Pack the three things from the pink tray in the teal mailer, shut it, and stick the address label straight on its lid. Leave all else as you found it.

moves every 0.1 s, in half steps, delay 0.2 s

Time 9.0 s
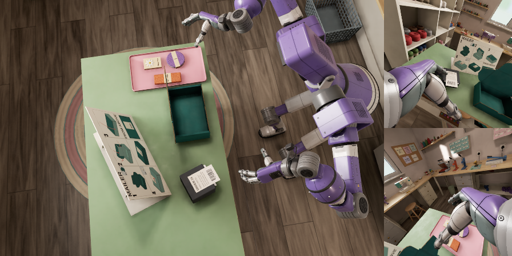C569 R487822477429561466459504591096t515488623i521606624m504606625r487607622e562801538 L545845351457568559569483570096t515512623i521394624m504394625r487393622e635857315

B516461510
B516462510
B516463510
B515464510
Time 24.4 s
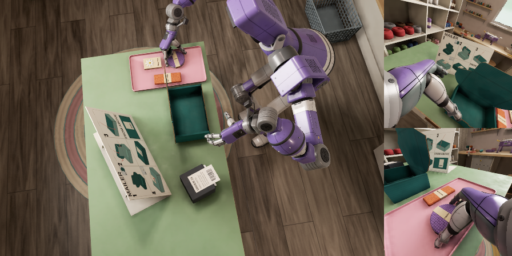C569 R469906496536582455422500437062t515493624i515597625m506543574r490540567e515840586 L515845385451568555562483577096t515512623i521394624m504394625r487393622e609857356

Rt500510503i500486502m500500497r500500497
Rt500520503i501480502
Rt500522503i501480502m500500497r500500497
Rt500522502i501480501m500500497r500500497
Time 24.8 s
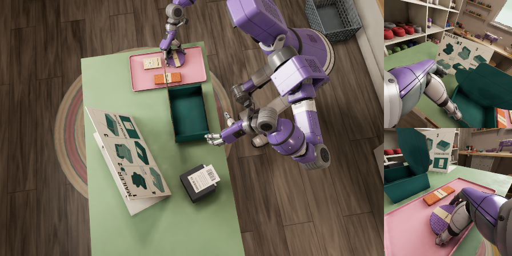C569 R469906496536582455422500437060t515494625i515595626m506544573r490540565e515840586 L515845385451568555562483577096t515512623i521394624m504394625r487393622e609857356

Rt501521502i501478501m500500497r500500497
R500498500m500500497r500500497
R500484500i501479501m500500497r500501497
R500468500
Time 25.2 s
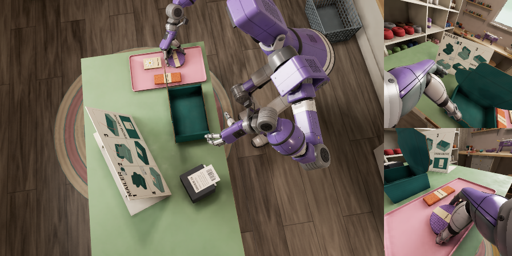C569 R469905496536582455422500437059t515495625i515595626m506544569r490540561e515840586 L515845385451568555562483577096t515512623i521394624m504394625r487393622e609857356

R502458498m500500497r500501497
R510450494e526554514
R524440484m500500497r500501498e526574512
R536434470500504500500e514540506
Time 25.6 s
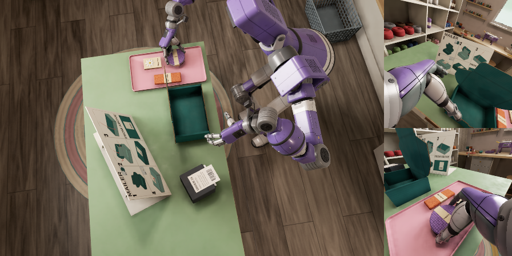C569 R469899496536582455422500437058t515496625i515594626m506544566r490541558e518845589 L515845385451568555562483577096t515512623i521394624m504394625r487393622e609857356

R546442446500508500500e488466496
R549456426500508500500m500501499r500501499e468392480
R545466412500510500500e450342454
R541476406500512500500e441356428
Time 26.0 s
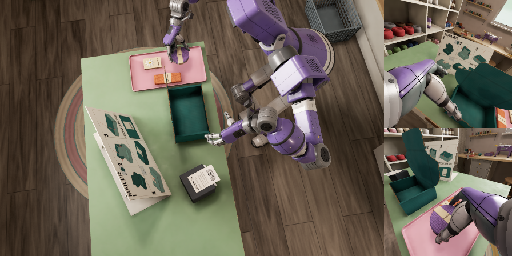C569 R477886488534582454420500440058t515496625i515594626m506544563r490542556e517840588 L515845385451568555562483577096t515512623i521394624m504394625r487393622e609857356

R539486402500510498500e435414422
R533488400498510498500e431458417
R523490398498512498500e427478411
R517492394498512500500e427484397 Le496504500
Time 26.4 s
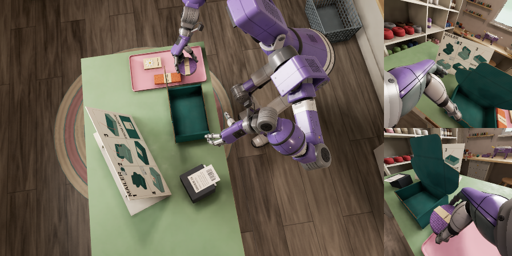C569 R485882468531583453416501446059t515496625i515594626m506545563r490543555e504819572 L515845385451568555562483577096t515512623i521394624m504394625r487393622e610857356

R509496392496512500500e435486390
R503500392496512500500e445490382
R501500392498512500500e451502382
R497502394498510500500e457522392
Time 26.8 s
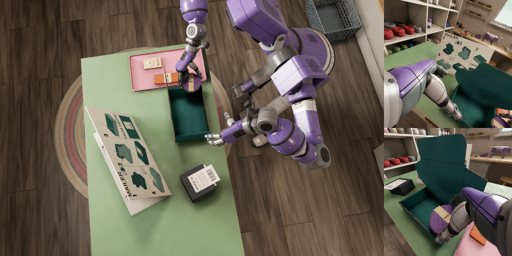C569 R488880446527582450412501453059t515496625i515594626m506545563r490543555e490815549 L515845385451568555562483577096t515512623i521394624m504394625r487393622e609857356

R493504408498508500500e465540414
R493504422e471556430
R494502446e476566458
R496502466500502502500e478576480
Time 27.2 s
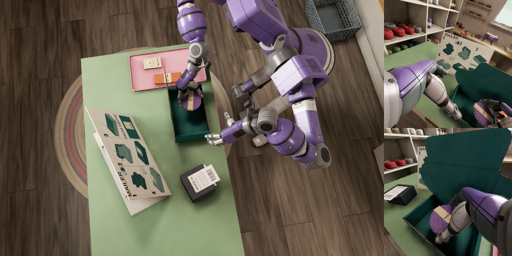C569 R488881425525582448409501458059t515496625i515594626m506545563r490543555e483821529 L515845385451568555562483577096t515512623i521394624m504394625r487393622e609857356

R496502486e488554492
hold
hold
hold
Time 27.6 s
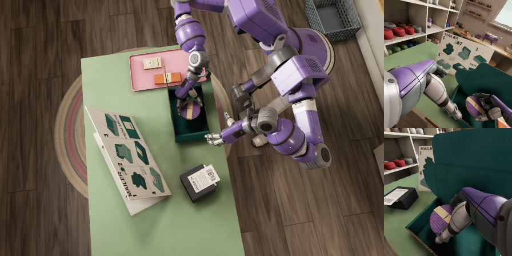C569 R487881418523582448409500459059t515496625i515594626m506545563r490543555e480832526 L515845385451568555562483577096t515512623i521394624m504394625r487393622e609857356

R500522500
R500548500e494544500
R500570500e494568496
R498582500e496580500
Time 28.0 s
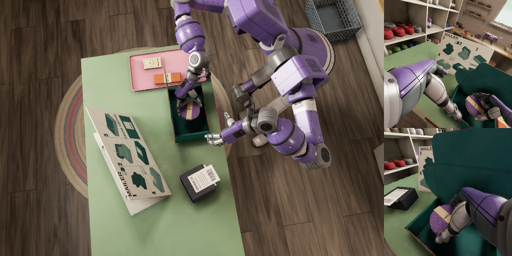C569 R487883418523582448409500459059t515496625i515594626m506545563r490543555e480833526 L515845385451568555562483577096t515512623i521394624m504394625r487393622e609857356

R500578500e500576500
R502564500e504568500
R500546500e504550504
R500528500e504530502
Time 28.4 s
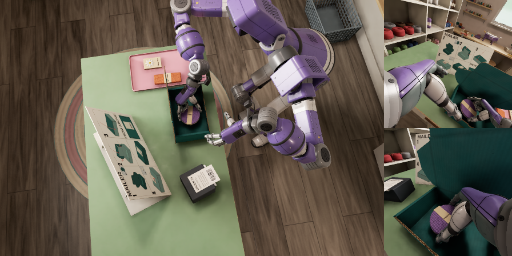C569 R487900418523582448409500459059t515496625i515594626m506545563r490543555e479852526 L515845385451568555562483577096t515512623i521394624m504394625r487393622e609857356

R500514502e502514502
hold
R500500500
hold
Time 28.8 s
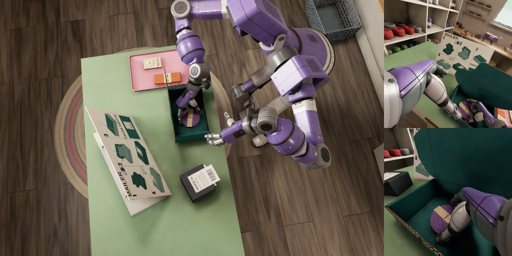C569 R487905419523582448409500459059t515496625i515594626m506545563r490543555e480856526 L515845385451568555562483577096t515512623i521394624m504394625r487393622e609857356

Rt501515502i500484501
Rt500505501i500495501
Rt500499500i500501500
Rt500499500
Rt500499500i500501500
